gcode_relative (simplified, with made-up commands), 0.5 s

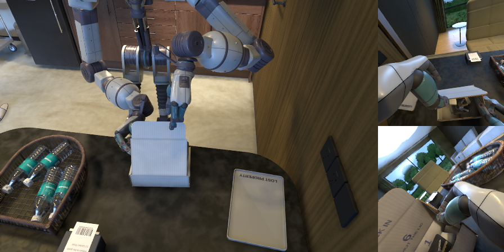R 594 68 110, 85 48 -21, 49 -87 0, 0, tips 22 48 153, 25 69 155, 9 56 79. L 593 227 295, 5 -29 -96, -96 -27 3, 35, tips 21 -20 153, 21 -96 154, 9 -55 93. Base. Camera 1261 335 910, -72 -5 -70, -7 100 0

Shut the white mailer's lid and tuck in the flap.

T2 G91 G1 X31.4 Y-97.0 Z-13.3 A9.5 B6.8 C-10.8 S34.4
